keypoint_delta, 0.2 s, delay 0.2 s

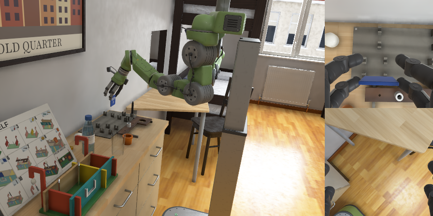R 352 462 2101, -25 90 36, 88 5 48, 126, tips 18 -74 147, 18 74 147, -18 74 147, -18 -74 147. L -254 463 1543, -42 90 13, 28 -1 96, 42, tips 19 29 147, 18 -29 146, -18 -33 147, -18 34 147. Base. Camera 686, 3 32 95, 100 -9 0

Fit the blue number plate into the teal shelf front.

R500500500500500500500500500t500500500i500500500m500500500r500500500 L476467403501501502499501493t500500499i500499500m500522494r500477494 B500500500
